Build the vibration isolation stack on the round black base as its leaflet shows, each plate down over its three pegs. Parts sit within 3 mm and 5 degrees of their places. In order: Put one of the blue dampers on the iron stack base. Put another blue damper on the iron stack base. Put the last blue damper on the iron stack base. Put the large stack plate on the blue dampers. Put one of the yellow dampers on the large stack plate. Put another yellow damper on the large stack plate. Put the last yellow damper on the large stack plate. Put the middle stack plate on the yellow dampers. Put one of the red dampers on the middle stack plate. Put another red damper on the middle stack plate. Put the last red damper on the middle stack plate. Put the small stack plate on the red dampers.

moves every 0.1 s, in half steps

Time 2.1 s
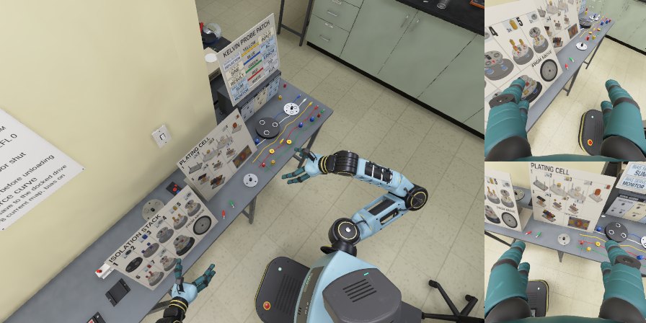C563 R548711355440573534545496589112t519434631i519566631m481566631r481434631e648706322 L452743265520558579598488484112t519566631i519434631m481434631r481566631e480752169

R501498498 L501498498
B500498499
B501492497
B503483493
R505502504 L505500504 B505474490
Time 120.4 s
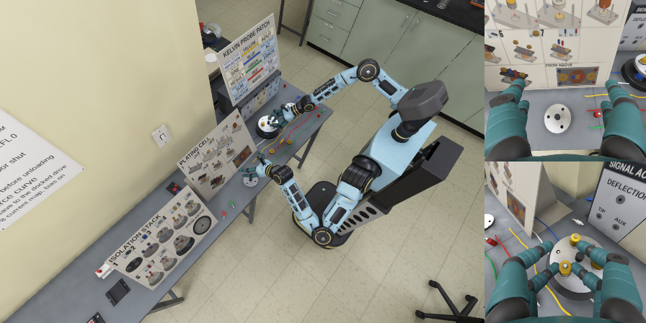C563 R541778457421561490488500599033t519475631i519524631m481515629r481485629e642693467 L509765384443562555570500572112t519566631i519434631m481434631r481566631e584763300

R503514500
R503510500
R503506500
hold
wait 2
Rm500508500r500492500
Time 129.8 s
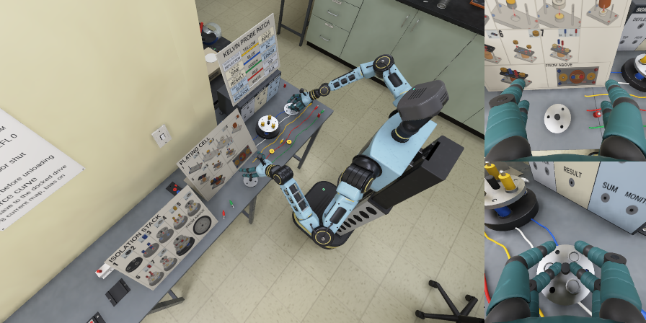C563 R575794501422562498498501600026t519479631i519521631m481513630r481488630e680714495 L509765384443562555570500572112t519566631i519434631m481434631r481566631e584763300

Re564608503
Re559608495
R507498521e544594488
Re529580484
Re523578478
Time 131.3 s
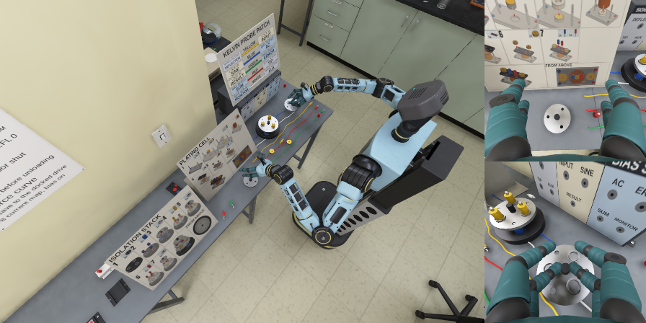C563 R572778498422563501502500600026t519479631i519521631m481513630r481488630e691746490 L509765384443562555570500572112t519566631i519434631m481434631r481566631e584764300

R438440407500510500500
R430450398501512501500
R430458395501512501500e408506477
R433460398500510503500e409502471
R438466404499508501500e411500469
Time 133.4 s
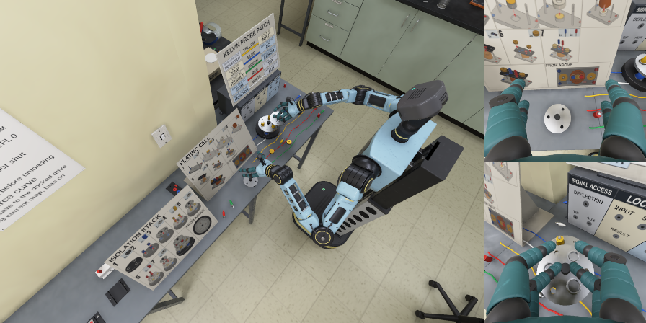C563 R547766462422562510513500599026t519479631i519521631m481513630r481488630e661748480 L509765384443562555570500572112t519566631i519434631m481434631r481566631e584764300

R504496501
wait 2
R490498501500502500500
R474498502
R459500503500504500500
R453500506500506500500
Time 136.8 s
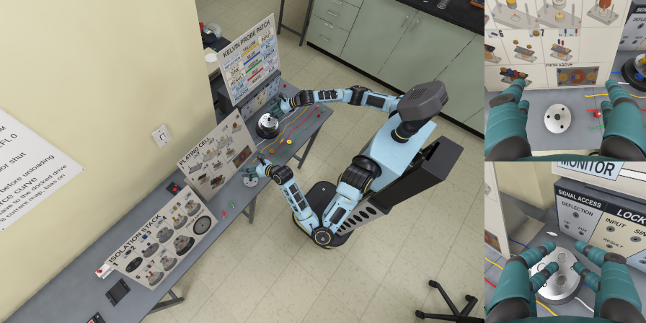C563 R539765471423561517521500598026t519479631i519521631m481520631r481480631e655746477 L509765384443562555570500572112t519566631i519434631m481434631r481566631e584764300

R565518607503530509500e560518531
R562526613503534509500e559518524
R557528614504536510500e551518518
R554528614505538509500e545518512
R554530614505536509500e542516509
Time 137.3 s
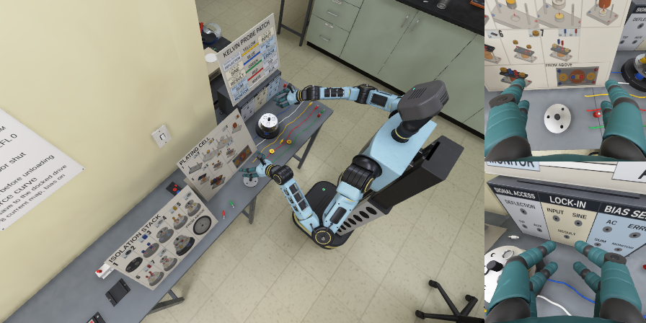C563 R551770496426556537545500589026t519479631i519521631m481520631r481480631e668750482 L509765384443562555570500572112t519566631i519434631m481434631r481566631e584764300

R556530616504532507500e539512509
R557530617503524506500e542506512
R560528617501516504500e545500515
R562528616e546494516
R562528616e542488518
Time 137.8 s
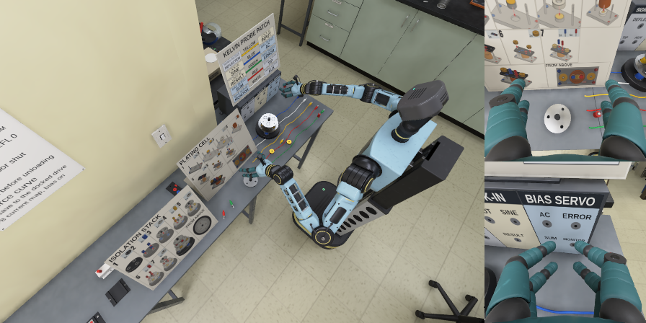C563 R564777522431552550559501581026t519479631i519521631m481520631r481480631e678751485 L509765384443562555570500572112t519566631i519434631m481434631r481566631e584764300

R552522617e528482517
R540518617e508478514
R521510608e483476508
R504508593e463474502
R494508569
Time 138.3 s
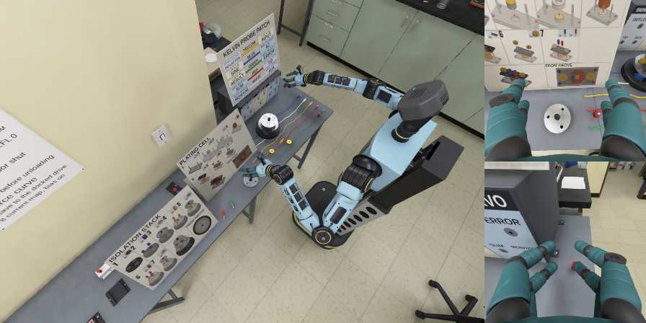C563 R571781546431552550559501581026t519479631i519521631m481520631r481480631e679746488 L509765384443562555570500572112t519566631i519434631m481434631r481566631e584764300

R494510545
R498508521
R500504506
hold
hold
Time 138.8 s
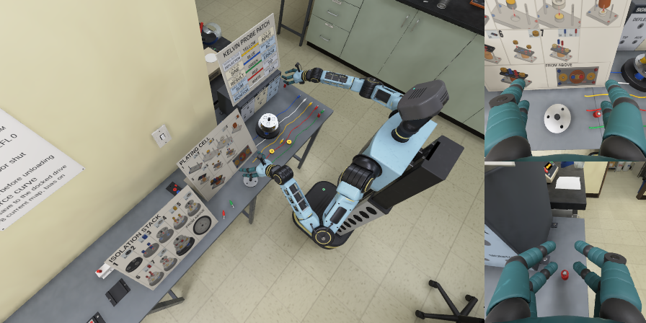C563 R570783552431552550559500581026t519479631i519521631m481520631r481480631e674745488 L509765384443562555570500572112t519566631i519434631m481434631r481566631e584763300

R501498499
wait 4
R500498497
hold
hold
hold
R503512497
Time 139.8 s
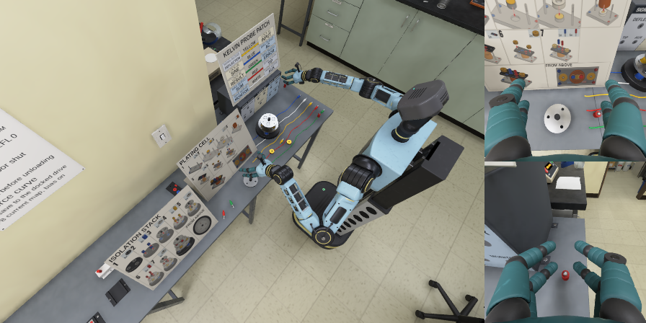C563 R569783552431552550559500581026t519479631i519521631m481520631r481480631e674745488 L509765384443562555570500572112t519566631i519434631m481434631r481566631e584763300

R503524497
R503536497
R503540497
R503538497
R503534497
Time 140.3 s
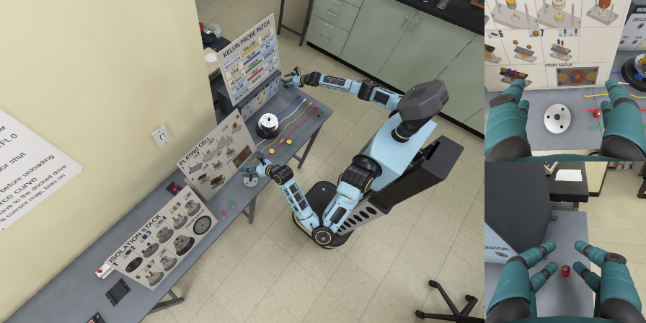C563 R569791552431552550559500581026t519479631i519521631m481520631r481480631e672747486 L509765384443562555570500572112t519566631i519434631m481434631r481566631e584763300

R503526497
R503520497
R501512499
hold
R501500499
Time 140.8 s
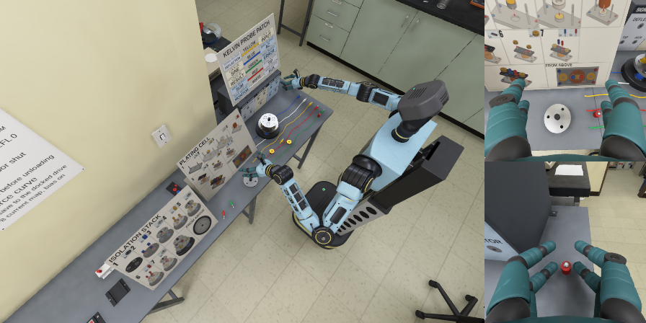C563 R569795552431552550559500581026t519479631i519521631m481520631r481480631e671749484 L509765384443562555570500572112t519566631i519434631m481434631r481566631e584763300

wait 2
Rm500490499r500510499
Rm500486495r500514495
Rm500486495r500514495
Rm500486494r500514494
Rm500486494r500514494
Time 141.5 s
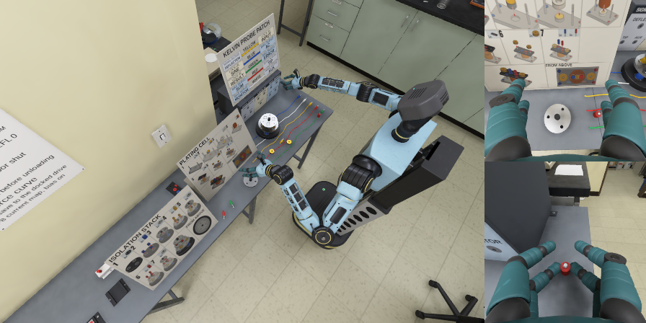C563 R569795552431552550559500581026t519479631i519521631m481514630r481486629e671749484 L509765384443562555570500572112t519566631i519434631m481434631r481566631e584763300

hold
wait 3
R504484499
R504468499
R509448495
R519436488e541484522
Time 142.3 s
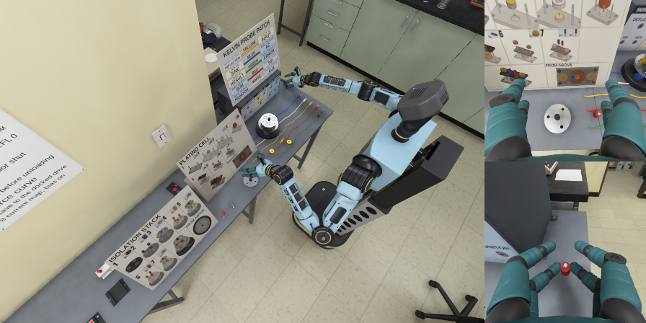C563 R570789552431552550559500580026t519479631i519521631m481514630r481487629e673748486 L509765384443562555570500572112t519566631i519434631m481434631r481566631e584763300

R539434471500498500500
R559438454500494500500
R568448432500490500500
R560456412500488500500
R529464397500486500500
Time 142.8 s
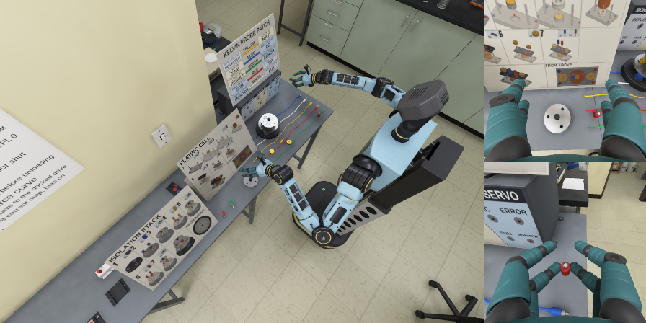C563 R581777539429552547555500583026t519479631i519521631m481514630r481487629e692746490 L509765384443562555570500572112t519566631i519434631m481434631r481566631e584764300

R494468390500484500500e527496502
R460472389500480500500
R443476391500480500500
R434476394500480500500
R434474394500480500500e446506493
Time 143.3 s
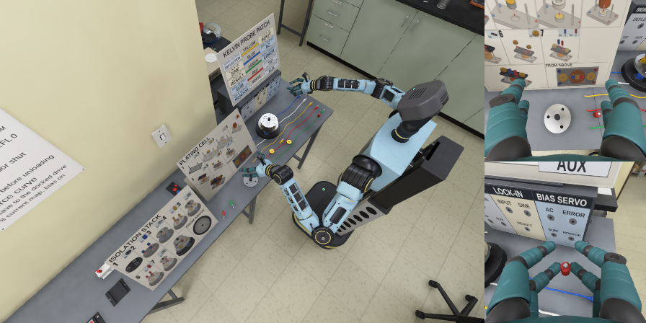C563 R573771517424552539545499589026t519479631i519521631m481514630r481487629e691747489 L509765384443562555570500572112t519566631i519434631m481434631r481566631e584764300

R433474395499480501500e441502493
R434474397499480501500
R434476397500480500500
R434476397500480500500
R433474396500482500500e428496480
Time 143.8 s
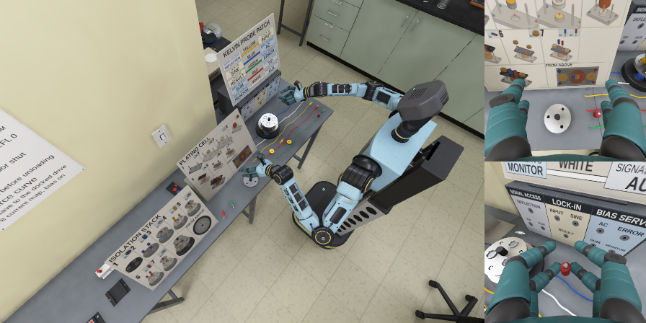C563 R556766492419552526530499595026t519479631i519521631m481514630r481487629e678748487 L509765384443562555570500572112t519566631i519434631m481434631r481566631e584764300

R434474397500482500500
R437476403500484500500
R442480408500486500500
R449484421
R459490434499494501500e450496474
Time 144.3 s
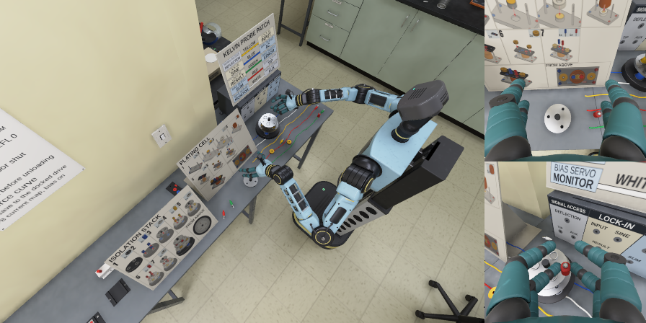C563 R543762473417552518521499598026t519479631i519521631m481514630r481487629e662748481 L509765384443562555570500572112t519566631i519434631m481434631r481566631e584763300

R473502451e465498481
R485510470
R495512486
hold
hold
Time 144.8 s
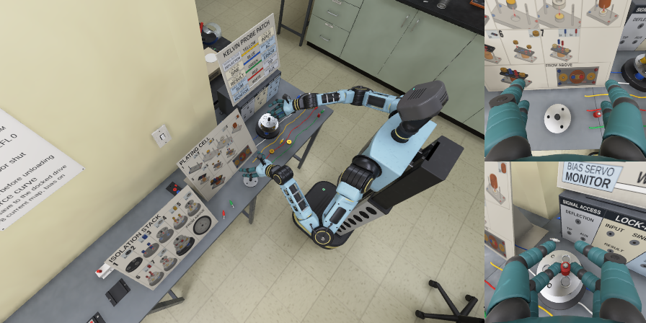C563 R539763467416552517519500598026t519479631i519521631m481514630r481487629e658748478 L509765384443562555570500572112t519566631i519434631m481434631r481566631e584764300

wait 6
R504498501
hold
R504498501
hold
hold
R491500503
R477500505
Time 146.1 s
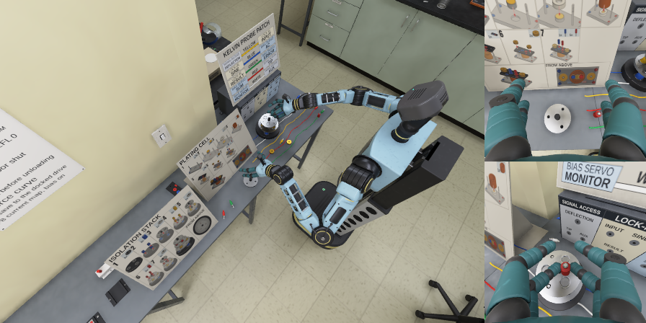C563 R538763467416552516519500598026t519479631i519521631m481514630r481487629e657748478 L509765384443562555570500572112t519566631i519434631m481434631r481566631e584764300

R466504508
R460506508
R466514508
R476520507
R489524503
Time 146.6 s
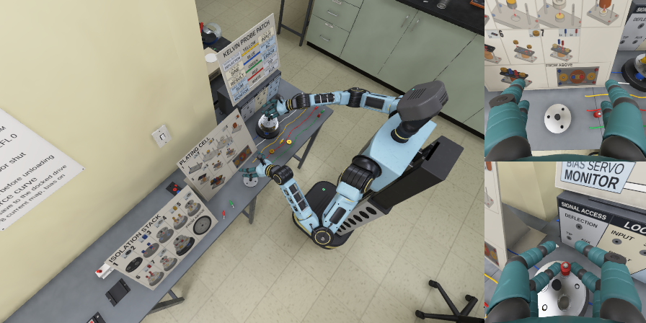C563 R530767469416552516519500598026t519479631i519521631m481514630r481487629e651747474 L509765384443562555570500572112t519566631i519434631m481434631r481566631e584764300

R496524501
R500520500
R503516500
R504512499
R504510499
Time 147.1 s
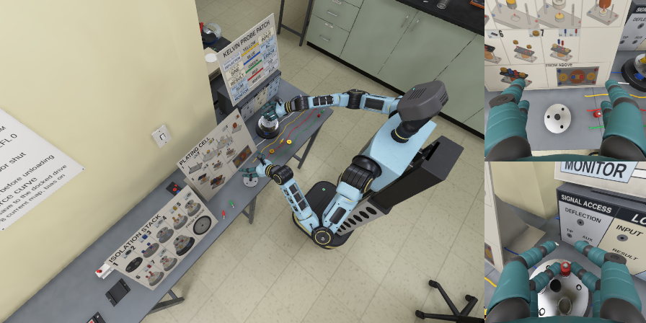C563 R529771469416552516519500598026t519479631i519521631m481514630r481487629e651748472 L509765384443562555570500572112t519566631i519434631m481434631r481566631e584764300

R503506500
hold
hold
hold
Rm500508500r500493499
Rm500506499r500494499
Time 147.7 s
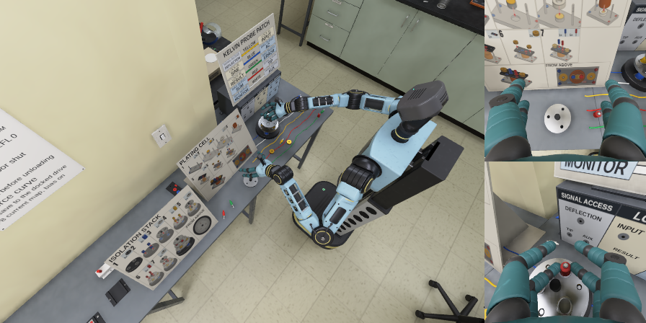C563 R529772469416552516519500598026t519479631i519521631m481516630r481485629e651749472 L509765384443562555570500572112t519566631i519434631m481434631r481566631e584764300

Rm500506498r500494498
Rm500506500r500492500
Rm500503501r500496502
Rm500501502
Rr500500502
hold
Rr500501501
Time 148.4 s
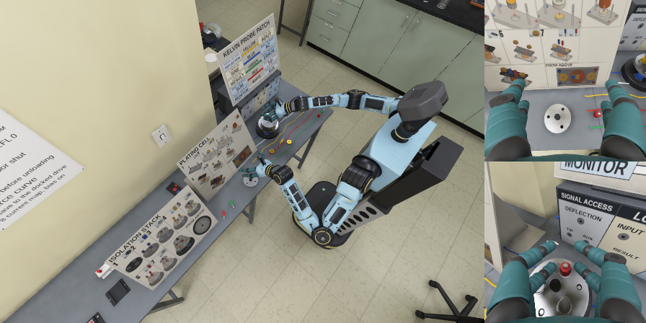C563 R529771469416552516519500598026t519479631i519521631m481521630r481478630e651749472 L509765384443562555570500572112t519566631i519434631m481434631r481566631e584764300

Rm500500501
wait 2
R503482500
R506462500e497482508
R517442497e504474518
R533434494
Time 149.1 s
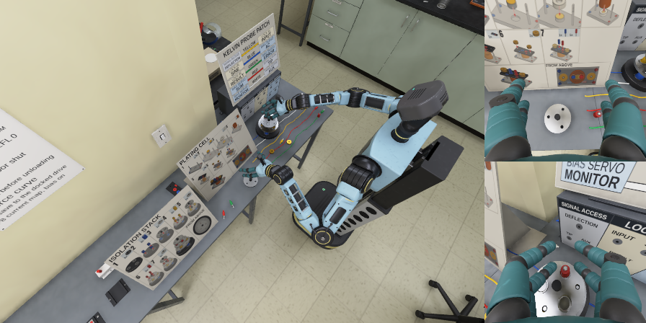C563 R531765469416552517519500598026t519479631i519521631m481522631r481479631e651746474 L509765384443562555570500572112t519566631i519434631m481434631r481566631e584764300

R562444490501498499500
R592462486500496497500
R613480491499494496500
R622492497499492496500e595506550
R623498509499490493500
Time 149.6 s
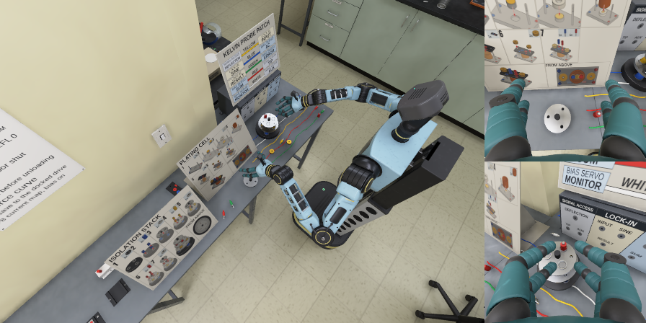C563 R552758467416553514516499599026t519479631i519521631m481522631r481479631e665747483 L509765384443562555570500572112t519566631i519434631m481434631r481566631e584763300

R621500519499488493500
R621500531500486492500
R621502536500486492500
R619500540500486492500
R619500540499488490500e626454518
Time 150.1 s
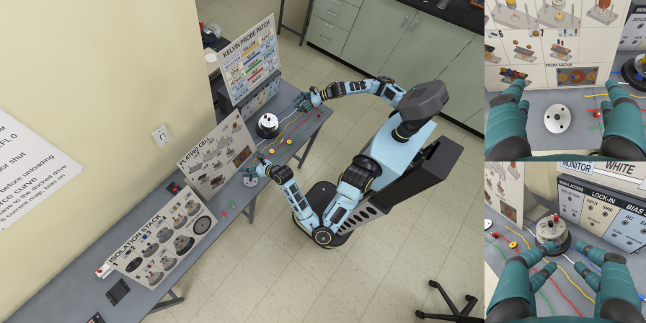C563 R578758474418558506506499600026t519479631i519521631m481522631r481479631e691744491 L509765384443562555570500572112t519566631i519434631m481434631r481566631e584763300

R617500540497488491500
R618500539497486491500
R618502542499486493500
R618506542500486492500
R614520540500488492500
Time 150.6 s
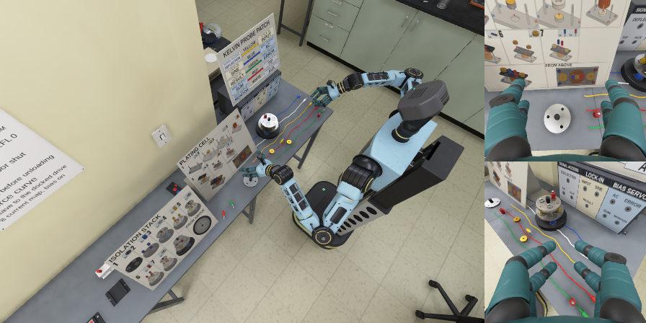C563 R603759482422562498497499600026t519479631i519521631m481521631r481479631e720731489 L509765384443562555570500572112t519566631i519434631m481434631r481566631e584763300

R604538536499490493500
R580566528499490493500
R555586519500492494500
R530590510499494496500
R513584504500496497500
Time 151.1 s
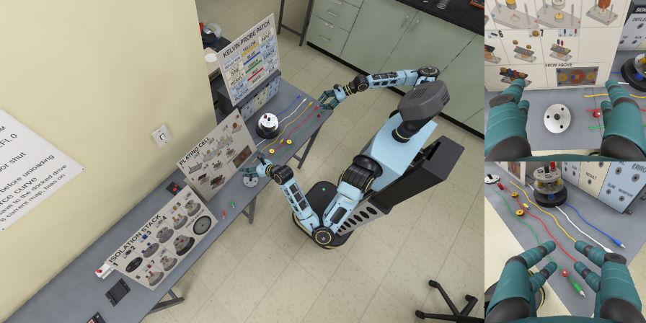C563 R617773487424565493491500600026t519479631i519521631m481521631r481479631e733723484 L509765384443562555570500572112t519566631i519434631m481434631r481566631e584763300

R506566500
R504548499
R503528497
hold
hold
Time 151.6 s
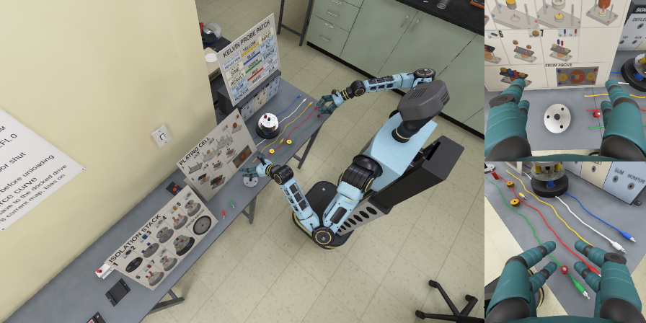C563 R617783487425565492490500599026t519479631i519521631m481521631r481479631e732726484 L509765384443562555570500572112t519566631i519434631m481434631r481566631e584763300

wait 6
R500498497
hold
hold
hold
R500512497
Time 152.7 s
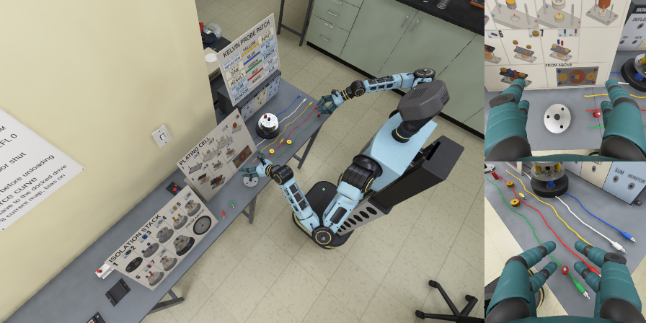C563 R617783487425566492490500599026t519479631i519521631m481521631r481479631e732726484 L509765384443562555570500572112t519566631i519434631m481434631r481566631e584763300

R499524496
R499536496
R501540496
R503538497
R503534497
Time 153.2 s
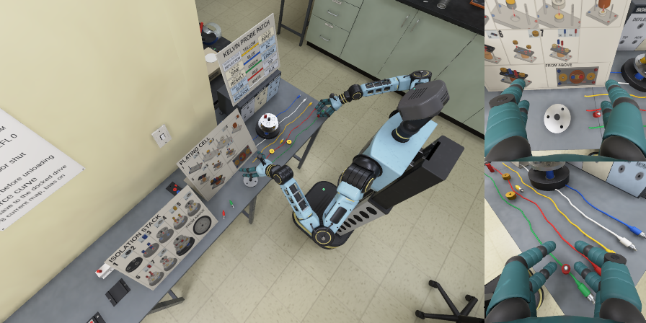C563 R617791486425565492490500599026t519479631i519521631m481521631r481479631e730729484 L509765384443562555570500572112t519566631i519434631m481434631r481566631e584763300

R501528499
R503522500
hold
hold
R501500499
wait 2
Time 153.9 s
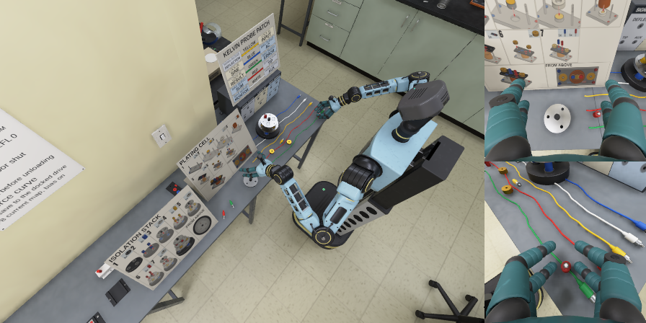C563 R617795487425566492490500599026t519479631i519521631m481521631r481479631e729731484 L509765384443562555570500572112t519566631i519434631m481434631r481566631e584763300

Rm500491500r500509500
Rm500486495r500514495
Rm500486495r500514495
Rm500486494r500514494
Rm500486494r500514494
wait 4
R501484499
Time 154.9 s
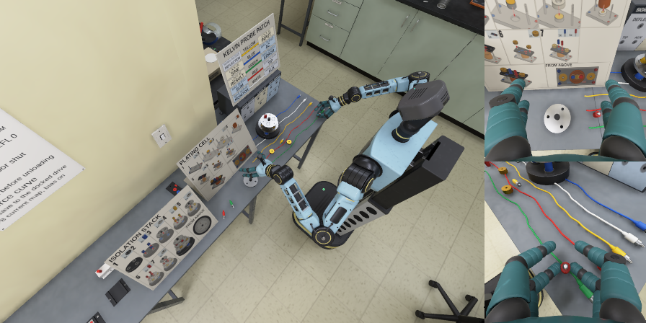C563 R617795487425566492490500599026t519479631i519521631m481514629r481487629e729731484 L509765384443562555570500572112t519566631i519434631m481434631r481566631e584763300

R500468500
R499446499
R493432496
R473420490
R449418482500502500500
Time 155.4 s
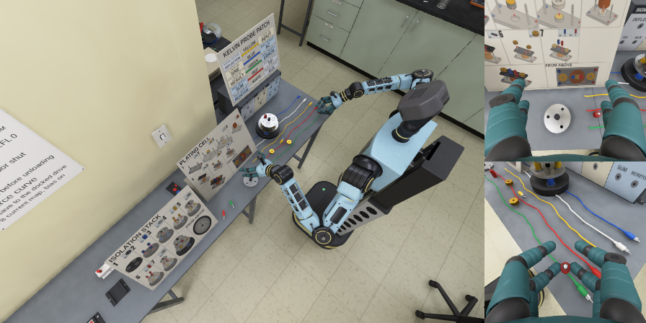C563 R615784486425566493490500599026t519479631i519521631m481514629r481487629e730728485 L509765384443562555570500572112t519566631i519434631m481434631r481566631e584763300

R421428473500506500500e437534527
R399442467500508500500
R386456463500508500500
R382464461499508501500
R382468458500510503500
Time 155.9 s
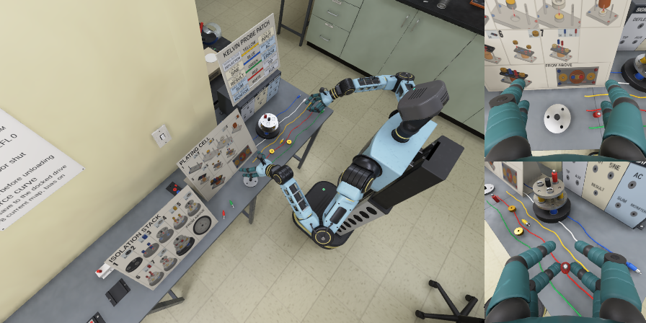C563 R594771480425566496494500600026t519479631i519521631m481514629r481487629e711738491 L509765384443562555570500572112t519566631i519434631m481434631r481566631e584764300

R382468458501510501500
R382468458501510501500e363526496
R383470460501508501500e364512489
R386472460501508501500
R392474463501506501500
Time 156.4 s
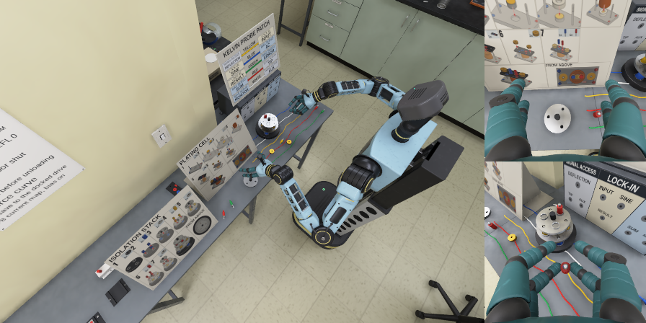C563 R567765471425566501501500600026t519479631i519521631m481514629r481487629e681744490 L509765384443562555570500572112t519566631i519434631m481434631r481566631e584764300

R406480466501506501500
R423488472
R445500481
R468512490
R487514496
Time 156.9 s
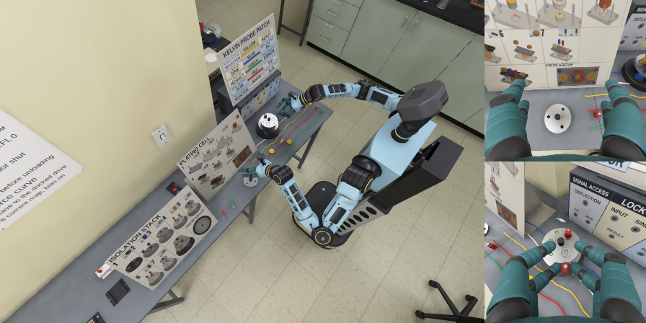C563 R550763466425566503504500600026t519479631i519521631m481514629r481487629e664744484 L509765384443562555570500572112t519566631i519434631m481434631r481566631e584764300

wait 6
R503498500
hold
hold
R504498501
hold
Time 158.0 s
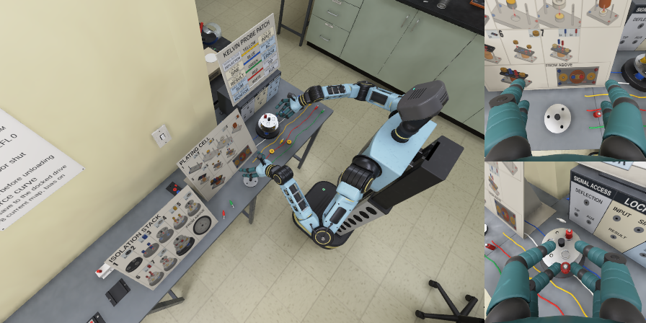C563 R550764466425566503504500600026t519479631i519521631m481514629r481487629e664744484 L509765384443562555570500572112t519566631i519434631m481434631r481566631e584764300

hold
R503498500
hold
R500498500
R490500501
R479500501
R467504501
